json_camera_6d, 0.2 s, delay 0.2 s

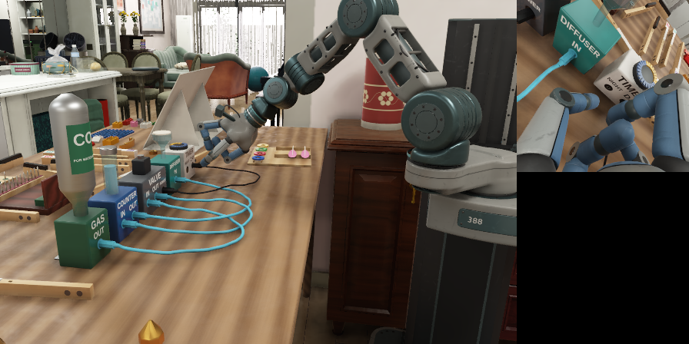R -133 -35 1191, -72 61 32, 18 -29 94, 21, tips 0 -20 158, 21 0 125, 0 20 157, 24 0 98. Base. Camera 380, 0 -96 -29
{"arm": {"position": [-0.133, -0.035, 1.191], "rotation": [-0.670, -0.736, -0.097, 0.177, -0.286, 0.942], "gripper": 0.021, "thumb": [0.000, -0.020, 0.158], "index": [0.021, 0.000, 0.125], "middle": [0.000, 0.020, 0.157], "ring": [0.024, 0.000, 0.098]}, "base": [0.000, 0.000, 0.000]}

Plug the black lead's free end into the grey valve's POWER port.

{"arm": {"position": [-0.134, -0.038, 1.233], "rotation": [-0.669, -0.737, -0.098, 0.176, -0.285, 0.942], "gripper": 0.022, "thumb": [0.000, -0.021, 0.158], "index": [0.021, 0.000, 0.125], "middle": [0.000, 0.020, 0.157], "ring": [0.024, 0.000, 0.098]}, "base": [0.000, 0.000, 0.000]}
